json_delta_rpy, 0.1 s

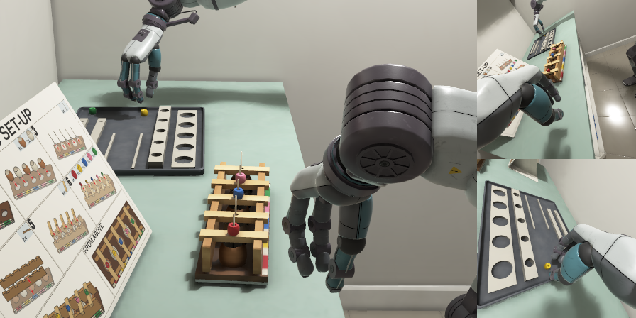R 721 -669 64, 0 0 -100, 80 61 0, 24, tips 21 36 153, 34 80 155, 9 80 155. L 638 349 141, 0 0 -100, -15 99 0, 20, tips 21 -38 153, 30 -78 155, 6 -78 154. Base. Camera 923 974 559, -25 -89 -38, -96 26 2

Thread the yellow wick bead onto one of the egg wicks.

{"right": {"position": {"x": -0.4, "y": 2.3, "z": -2.9}}}
